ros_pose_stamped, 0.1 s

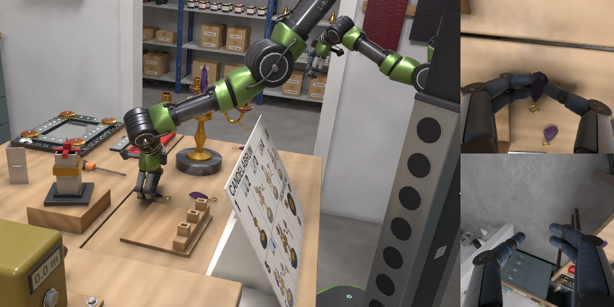R 565 -138 255, 41 2 -91, -80 49 -35, 38, tips 0 -28 146, 12 27 146, -12 27 146. L 327 636 5, 0 0 -100, 69 -72 0, 19, tips 0 18 129, 12 -19 131, -12 -18 131. Base. Camera -645 1080 602, 74 -54 -39, -55 -83 9
right_pose: {position: {x: 0.5645, y: -0.1380, z: 0.2554}, orientation: {x: -0.494, y: 0.845, z: -0.097, w: 0.183}}
right_gripper: {position: 0.0379}
right_thumb: {thumb_x: 0.0000, thumb_y: -0.0281, thumb_z: 0.1455}
right_index: {index_x: 0.0115, index_y: 0.0272, index_z: 0.1461}
right_middle: {middle_x: -0.0115, middle_y: 0.0267, middle_z: 0.1463}
left_pose: {position: {x: 0.3271, y: 0.6356, z: 0.0048}, orientation: {x: -0.927, y: -0.375, z: -0.002, w: 0.001}}
left_gripper: {position: 0.0190}
left_thumb: {thumb_x: 0.0000, thumb_y: 0.0177, thumb_z: 0.1288}
left_index: {index_x: 0.0115, index_y: -0.0188, index_z: 0.1307}
left_middle: {middle_x: -0.0115, middle_y: -0.0179, middle_z: 0.1307}
base: {forward: 0.0000, left: 0.0000, turn_left: 0.000}

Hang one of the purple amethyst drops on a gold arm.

right_pose: {position: {x: 0.5647, y: -0.1380, z: 0.2554}, orientation: {x: -0.494, y: 0.844, z: -0.097, w: 0.184}}
right_gripper: {position: 0.0375}
right_thumb: {thumb_x: 0.0000, thumb_y: -0.0273, thumb_z: 0.1455}
right_index: {index_x: 0.0115, index_y: 0.0273, index_z: 0.1461}
right_middle: {middle_x: -0.0115, middle_y: 0.0268, middle_z: 0.1462}
left_pose: {position: {x: 0.3272, y: 0.6354, z: 0.0058}, orientation: {x: -0.927, y: -0.375, z: -0.001, w: 0.001}}
left_gripper: {position: 0.0040}
left_thumb: {thumb_x: 0.0000, thumb_y: 0.0116, thumb_z: 0.1257}
left_index: {index_x: 0.0115, index_y: -0.0129, index_z: 0.1284}
left_middle: {middle_x: -0.0115, middle_y: -0.0119, middle_z: 0.1277}
base: {forward: 0.0001, left: 0.0000, turn_left: 0.000}
